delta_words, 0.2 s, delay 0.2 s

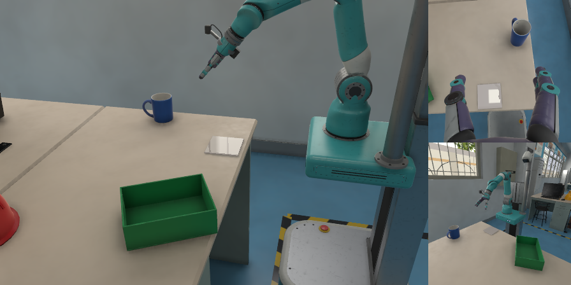R -33 419 1224, -60 78 16, 27 1 96, 106, tips 0 -63 122, 10 62 123, -10 62 123. Camera 1429, -2 49 87, 100 3 0

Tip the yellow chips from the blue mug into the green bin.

R left 58 down 48 away 74 tipaway 0i500500500m500500500
